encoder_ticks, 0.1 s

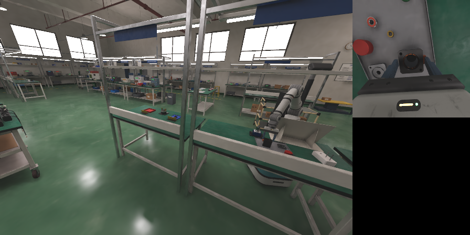R joints 53 42 98 11 30 -35, 442 -470 879, 18 -9 -98, -45 -89 0, 72. Torso joints 517. Base. Camera 1557 -1317 1492, -93 -8 -37, -10 99 3
2649,2531,3159,2168,2386,1653,72,517,0,0,2048

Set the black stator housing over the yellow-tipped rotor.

2649,2530,3159,2168,2387,1653,36,517,0,0,2048
